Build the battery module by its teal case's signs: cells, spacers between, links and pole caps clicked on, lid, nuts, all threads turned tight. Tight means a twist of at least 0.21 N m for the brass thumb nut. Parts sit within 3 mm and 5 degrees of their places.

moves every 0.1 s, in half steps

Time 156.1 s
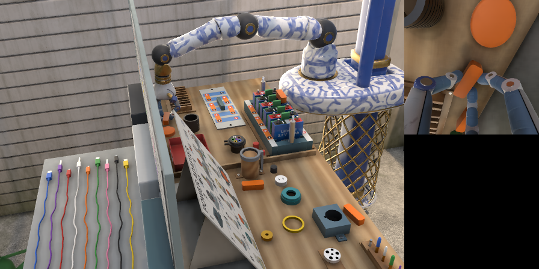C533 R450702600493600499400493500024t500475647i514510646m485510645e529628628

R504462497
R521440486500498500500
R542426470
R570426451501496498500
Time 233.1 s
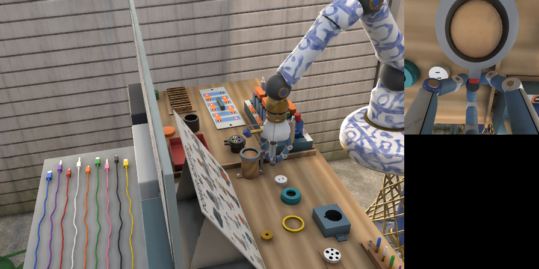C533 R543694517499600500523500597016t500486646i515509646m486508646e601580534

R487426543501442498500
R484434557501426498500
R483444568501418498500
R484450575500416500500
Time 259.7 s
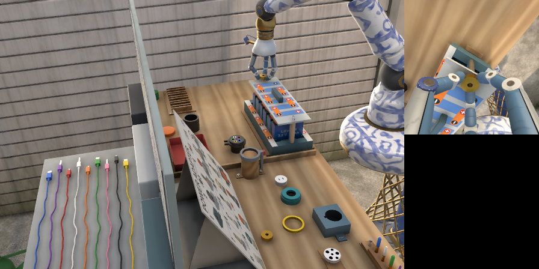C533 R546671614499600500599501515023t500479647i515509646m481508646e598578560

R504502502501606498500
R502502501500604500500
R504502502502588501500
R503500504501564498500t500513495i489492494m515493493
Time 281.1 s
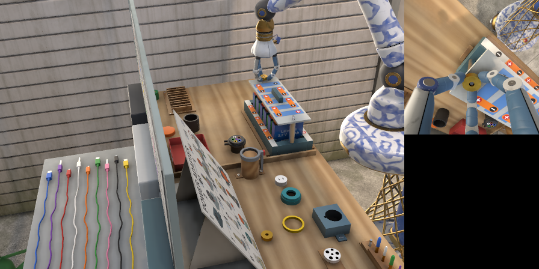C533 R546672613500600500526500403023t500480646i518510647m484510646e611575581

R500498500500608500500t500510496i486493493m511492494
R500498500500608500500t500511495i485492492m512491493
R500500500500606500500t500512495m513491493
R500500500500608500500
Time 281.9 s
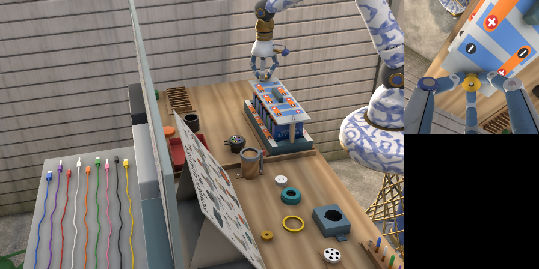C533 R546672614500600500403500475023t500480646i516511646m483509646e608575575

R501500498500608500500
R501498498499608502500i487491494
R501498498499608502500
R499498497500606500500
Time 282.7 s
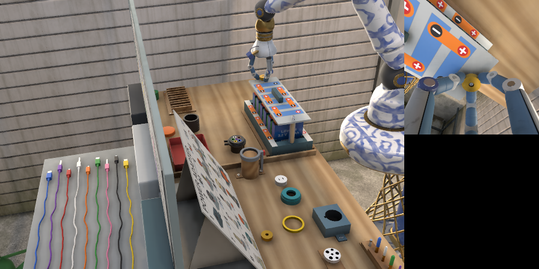C533 R546672614500600499475501597023t500480646i516511647m483509646e604576569

R499498497502606501500
R499498497500608500500i488490493
R498500499500608500500
R498500499502608501500
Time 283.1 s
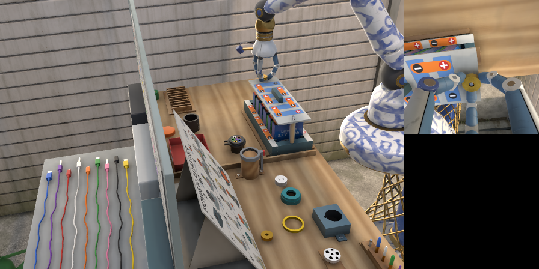C533 R546672613500600500551500586023t500481646i516511647m483510646e602576565

R500500500502608501500
R500498500502608501500
R499498502500608500500
R499500502500608500500
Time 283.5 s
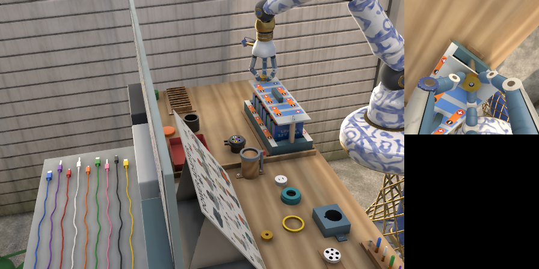C533 R546672613500600500597500525023t500481646i517511647m483510646e599578561

R499500502502606501500
R499498502502608501500
R499498502502604501500m514490492e477518470
R499498502502586501500
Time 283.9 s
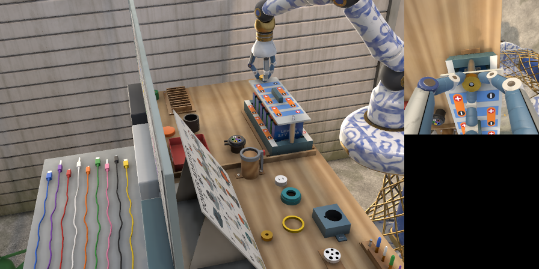C533 R546672613500600500588500452023t500481646i517511647m483510646e595581555

R501498503500564500500
R501498503500536500500
hold
hold
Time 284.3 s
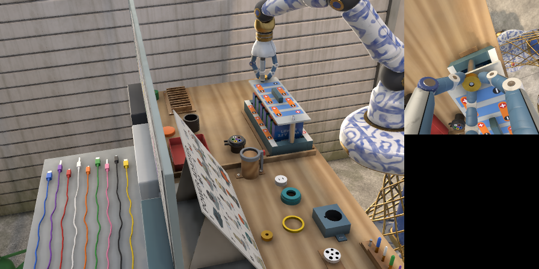C533 R545672613500600500575500433023t500481646i517511647m483510646e593582553

hold
R501498503500496500500t500506498i493495497m507494497
R501496503500494500500t500499500i500499500m501500500
R501498503500486500500i501500500m499501500
R502500501500478500500t500498500i502500500
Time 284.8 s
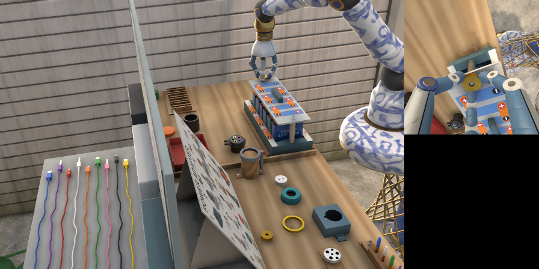C533 R545672613500600500578500437026t500479647i518512647m482510647e593582553

R502500501500460500500i502500499m499501499
R500500500500438500500t500497500i503501500m498501500
R501500498500416500500t500495500i506503500m495503500
R501500498499404497500i505502500
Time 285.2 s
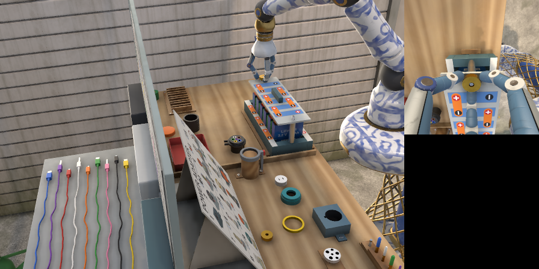C533 R546672613500600500597501474031t500476647i520513647m480512646e596580556

R500500500499398497500
R498500499500396500500
R500500500500396500500t500499500
R501500498498396499500
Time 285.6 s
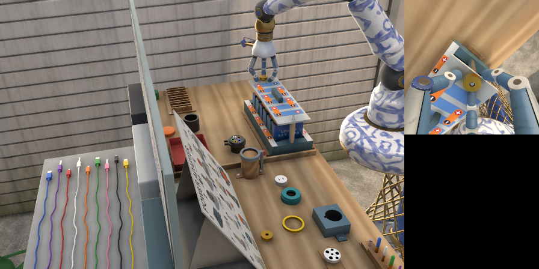C533 R546672613500600501588500547038t500473647i524514647m477514646e599578561

R500500500498394499500
R500500500498396499500
R500500500500396500500
R500500500500396500500
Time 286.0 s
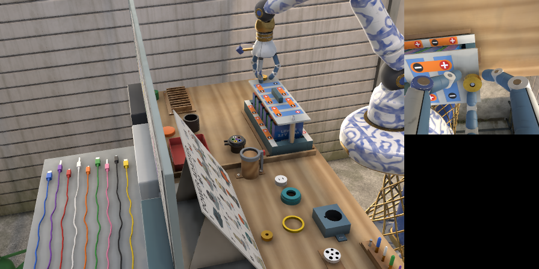C533 R546672613500600500531500595039t500473647i524514647m476514646e602576565

R500500500498396499500
R500500500498396499500
R500500500500396500500
R501500498500398500500t500503500m502499500
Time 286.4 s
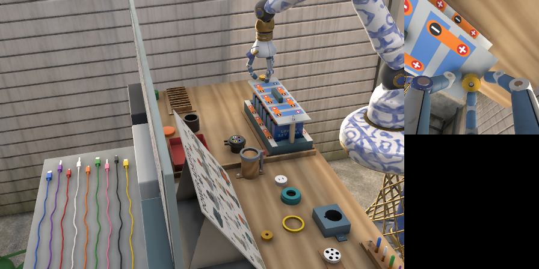C533 R546672614500600500457500590040t500473646i522520647m476514646e604575569

R500500496498410499500t500505500m504498500
R499500493498426499500
R500500491498456499500t500505500m504498500
R501500498500484500500t500505500m504497500
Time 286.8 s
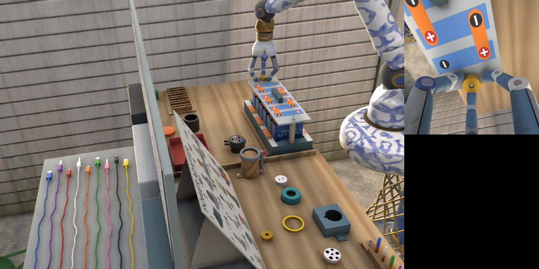C533 R546672613500600500417500556033t500478646i523515647m480512647e606575571

Rt500505500m500499500
Rt500505500m499500500
Rt500502499i496497499m505497498
Rt500506497i490494496m512493495
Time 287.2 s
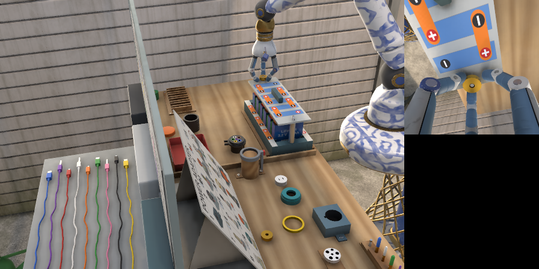C533 R546672613500600500417500556030t500482647i523514647m480512647e606575571

R497500501500508500500t500511494i484490493m518490491
R498500499500520500500t500508496i491495496m512493494
R498500499500536500500t500509495i492496496m513492493
R498500499500554500500t500511494i489496495m515490492
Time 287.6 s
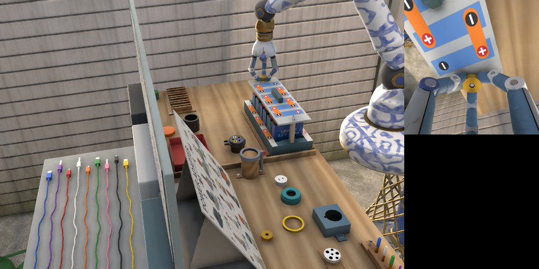C533 R546672613500600500425500567024t500482646i518510645m482511646e605575571

R500498500500566500500t500513494i487494494m517489491
R500498500500568500500t500515493i485493493m519487489
R500498500502566501500t500513494i486494494m517488490
R500498500502568501500t500512494i487496494m514488491
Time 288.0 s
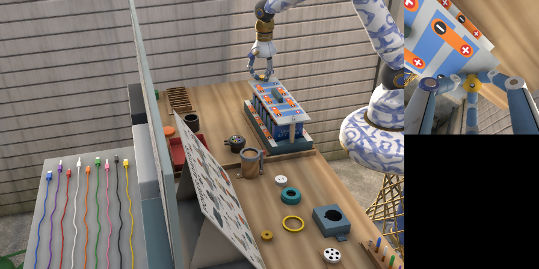C533 R546672613500600500465500594023t500482646i518509645m483511646e604576568

R500498500500568500500
R500498500500568500500
R500498500500566500500
R500498500502568501500m514487491
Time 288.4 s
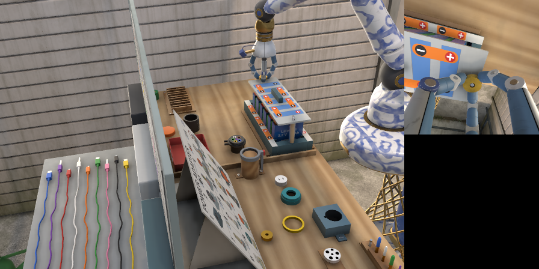C533 R546672613500600500513500599023t500482646i519509645m483512646e602576566

R500498500502568501500
R502498501499568502500t500514494i484495493m515485490
R502498501499568502500t500515492i481495491m517482488
R500498500500568500500t500517491i478494489m518480486
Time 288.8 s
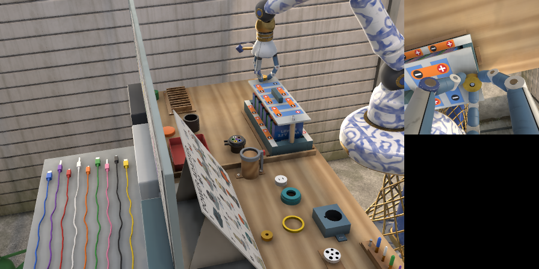C533 R546672613499600500558501581023t500482646i519508645m486513645e601577564

R500498500500558500500i478495489m516480487
R499498502500542500500t500518491m514478487
R499498502502530501500i477496489
R499498502502524501500
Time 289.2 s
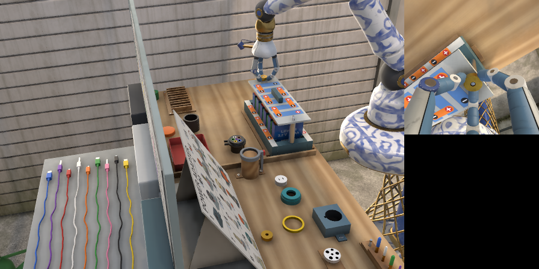C533 R546672613499600500581501558021t500483646i521507645m485508645e600577562

R500498504500522500500i475497488m515484488
R500498504500524500500m516486489
R500500500500498500500i473498487
hold
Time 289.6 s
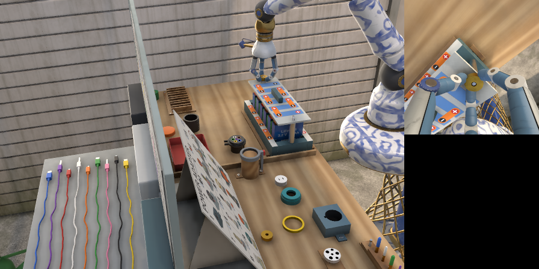C533 R545672612499600500586501550021t500484645i521508645m485507645e599578561

Ri473498488
hold
hold
R503500504500512500500t501515492i473497487m516487490
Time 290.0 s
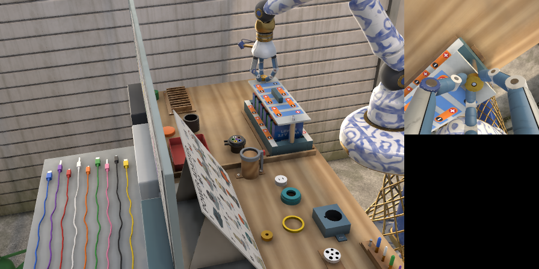C533 R545672612499600500585501553021t500484645i521508645m484507645e600577561

R502500505500524500500
R503500506500530500500
R503500508500528500500t501516492i473499488
R502500501500500500500
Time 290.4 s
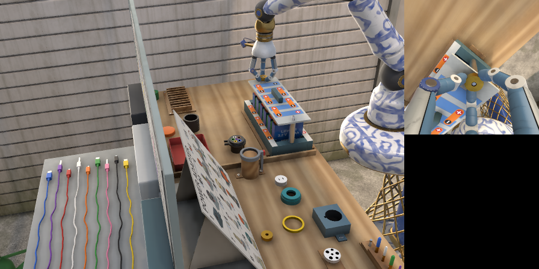C533 R545672612499600499592501538021t500483645i521508645m485508645e599578561

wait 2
R501500503t501516492i472498487m516487490
hold
Rt501515492i473497487m515488491
Rt500507496i488497495m508494496
R501498503t500499500i500499500m500499500
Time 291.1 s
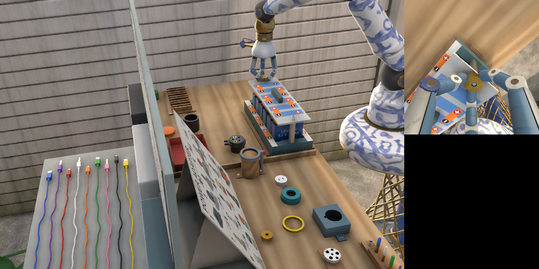C533 R545672612499600499590501543022t500484645i521509645m485508645e599578561

R501496503t500499500i501501500m499500500
R501496503t500499500i501502500m498501500
R502486501t500499500
R500470500t500498499i502502500m498501499
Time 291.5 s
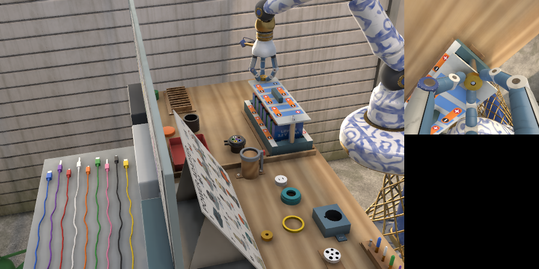C533 R545671613499600500591501542027t500480646i523510645m482509646e600577561

R496460487500496500500t500493499i504504500m494504500
R486462466500488500500t500492500i503504501m494504501
R476472433500472500500t500494501i501503501
R468486405500456500500i499501501
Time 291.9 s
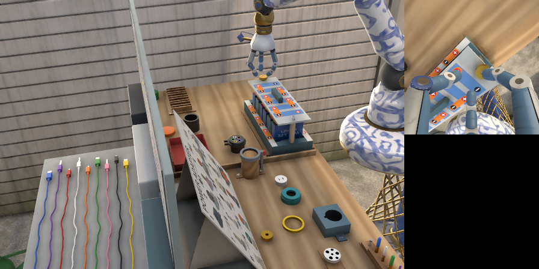C533 R543663606499600500586501551039t500473646i526513646m477513646e603575558

R464496382500444500500
R463504375500440500500
R466510374500438500500
R469512373498436499500
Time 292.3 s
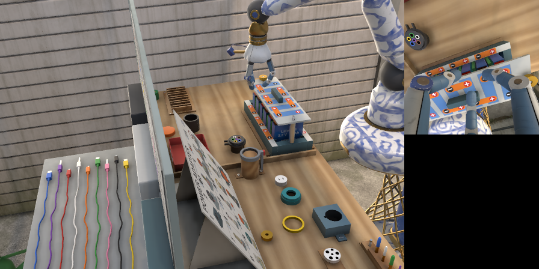C533 R536664580499600500557500582039t500472646i525514646m476513646e606574551

R471514373498438499500m499501500
R474516372500438500500
R478518369500436500500
R480518370498436499500
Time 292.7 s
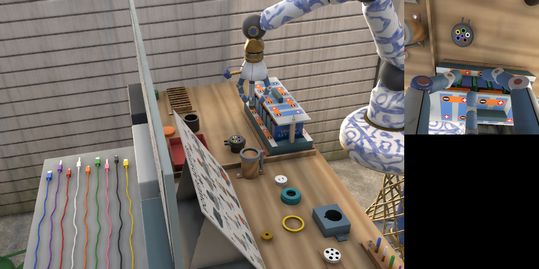C533 R530667553500600501514499599040t500472646i525514646m476514646e605575545

R480520373497438501500
R485520373497438501500
R488520370500438500500
R491520369500438500500
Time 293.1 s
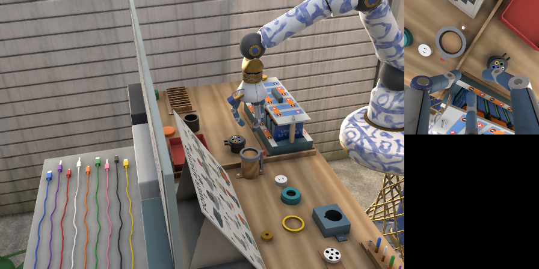C533 R527671526500600501468499595040t500472646i525514646m476514646e601579537

R493520370497438501500
R497520370497436501500
R501520372498438499500
R503522373498438499500
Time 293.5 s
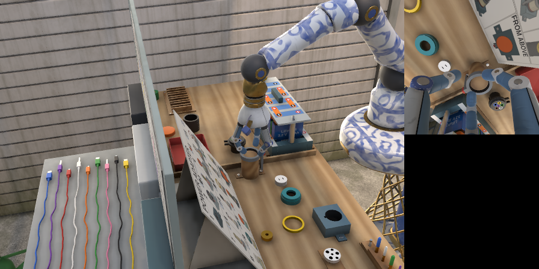C533 R526675498500600501429500571040t500472646i525514646m476514646e596586527

R504524371499438502500
R507524373499438502500
R510524372497438501500
R512526373498438499500
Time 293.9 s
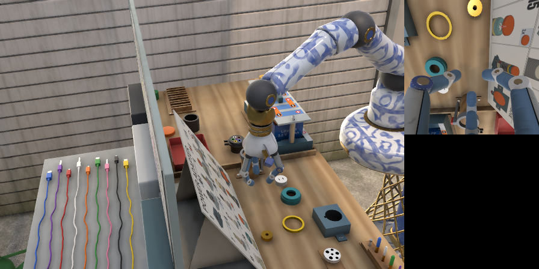C533 R527680471500600500405500532040t500472646i524514646m476514646e592598516

R515528379500438500500
R516530387497440501500
R512528412497452501500
R508526441497468501500
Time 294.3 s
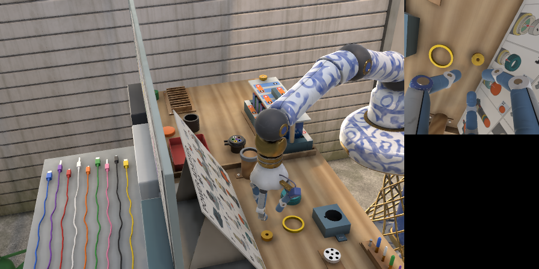C533 R530686448500600501400500490040t500472646i524514646m476514646e588616504

R505518469499482502500
hold
hold
R499502502
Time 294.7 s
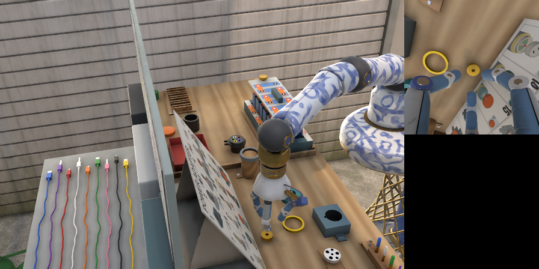C533 R531689444500600500402500482040t500472646i524514646m476514646e588620501

R497514501
R496526500
R494534499
R496536500
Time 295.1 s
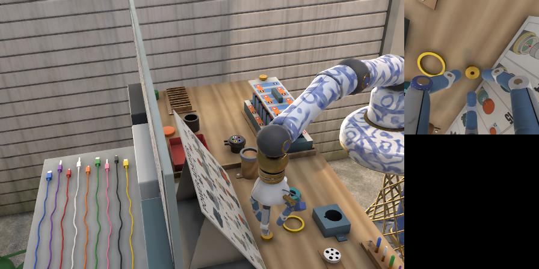C533 R530694444500600500402500482040t500472646i524514646m476514646e588623501

R497536501
R497534501t500502500i498499500m502499500
R500532500t500505500i496498500m504498500
R500528500
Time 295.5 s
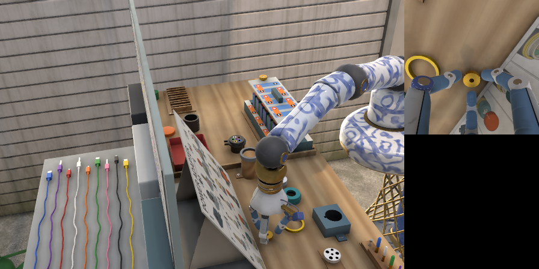C533 R530701444500600500402500482037t500474646i523513646m477513646e587626500

R502514501t500505500i496498500m504498500
Rt500505500i496498500m504498500
Rt500505500i496498500
Rt500505500i496498500m504498500
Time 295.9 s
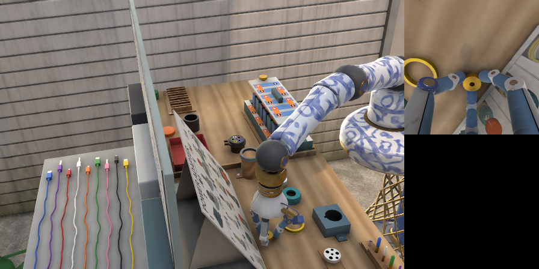C533 R530703444500600500402500482027t500480647i519511647m481511647e587626500

Rt500501500i499500500m501500500
R500500500t500504498i494497497m506496497
Rt500508496i488493494m512493494
Rt500511494i485491492m515491492
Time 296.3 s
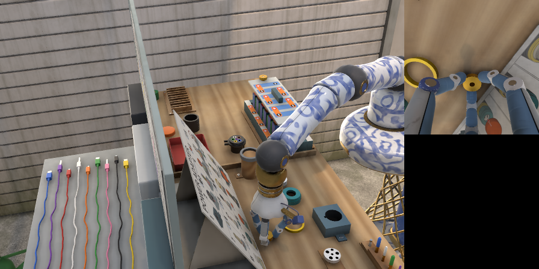C533 R530703444500600500402500482024t500482646i518510646m481511646e587626500

R500496500
R499482502
R501466507500496500500i487493493
R509450530500482500500t500510496
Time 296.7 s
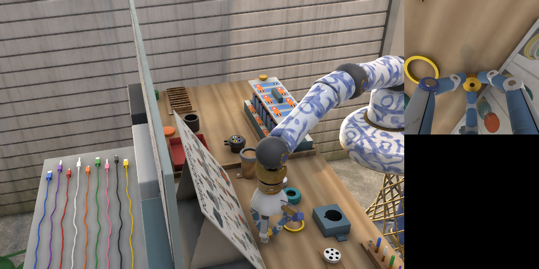C533 R530700445499600500402499481023t500482645i517510646m482510646e587624501

R519444555501466498500
R525444574501446498500
R527450582500430500500
R530454585500420500500
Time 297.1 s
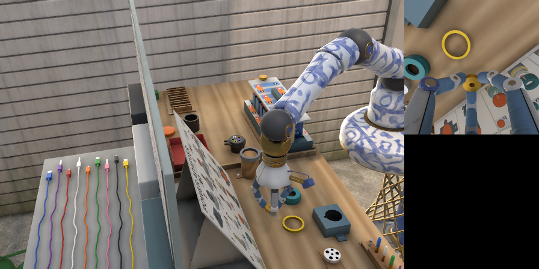C533 R534689458499600500415499448023t500482646i517510646m481510646e591602512

R531458588501418498500
R530462590501418498500
R530464590501418498500
R530464590503418499500
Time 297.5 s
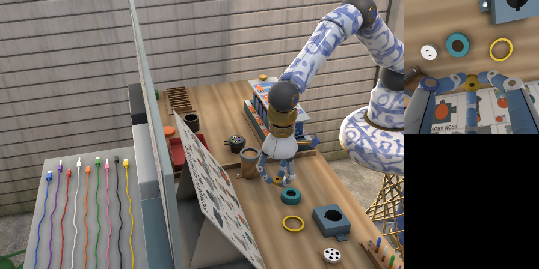C533 R541681477499600499458499409023t500482646i517510646m481510646e596587528

R530466590503418499500
R530468590501418498500
R529468592501418498500
R529468592501418498500
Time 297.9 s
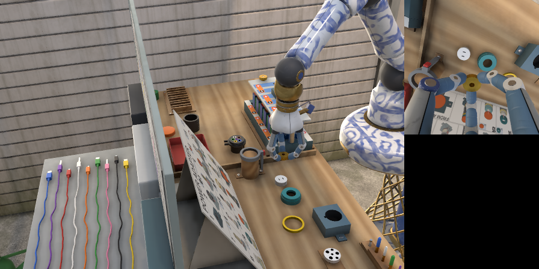C533 R547674496499600499517499401023t500482646i517510646m481510646e603576543

R530468590501418498500
R529470592502418501500m516493492
R529472592502420501500
R530472590501420498500
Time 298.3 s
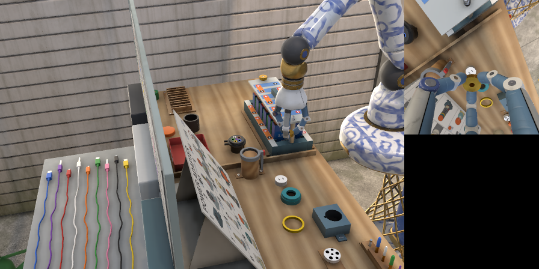C533 R554668515499600499569500428023t500482646i517509646m482511646e616569553

R530474590501420498500
R530478590502422501500
R527484586502428501500
R521494567503446499500
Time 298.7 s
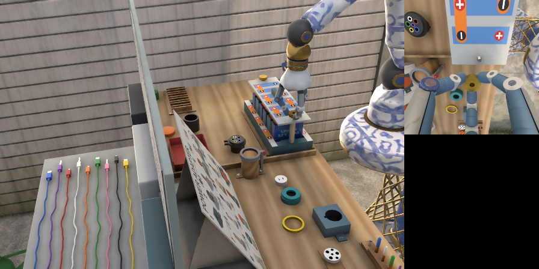C533 R560664534499600499597501475023t500482646i517509646m482511646e629565557

R514504543501466498500
R505506521501482498500
hold
R500500500
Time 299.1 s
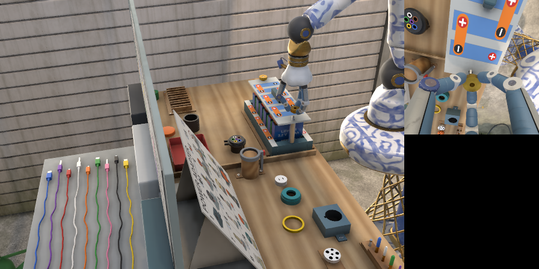C533 R562665540500600500600500491023t500482646i517509646m482511646e631565557

hold
hold
Ri487494494m515491493
R500500500
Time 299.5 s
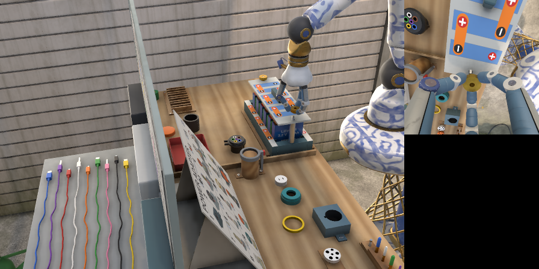C533 R562665540500600500600500491023t500482646i517510646m482511646e631565557

R497504501
R497508501
R497508501
R497508501
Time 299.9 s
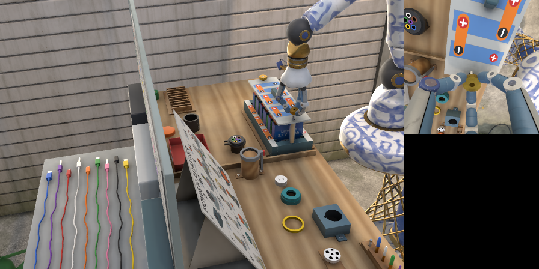C533 R561666540500600500600500491023t500482646i517510646m482510646e630565557

R497508501
R500510500
R500508500
R500508500
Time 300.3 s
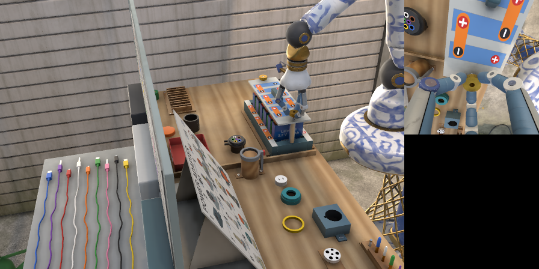C533 R561668540500600500600500491023t500482646i517510646m482510646e629566557

R500508500
R500508500
R500508500
R500508500
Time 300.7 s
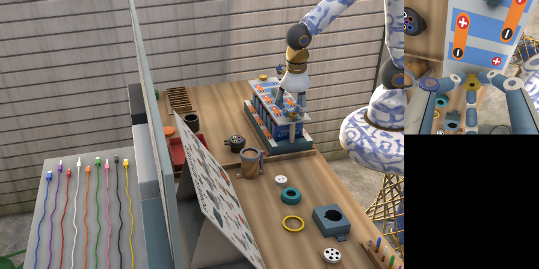C533 R561670540500600500600500491023t500482646i517510646m482510646e628566558

hold
hold
R501500498500522500500
R502500501500548500500t499510495m516493492
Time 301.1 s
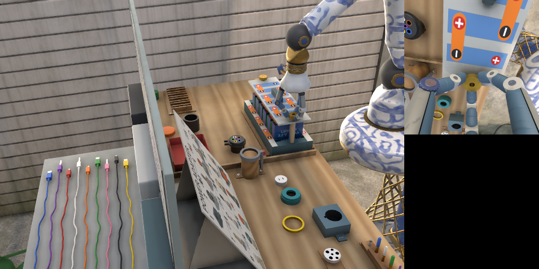C533 R561670540500600500598500481023t500482646i518509646m482510646e628566558

R502500501500578500500
R502500501500598500500
R502500501500610500500
R502500501500612500500t499510495i486495494m514491492
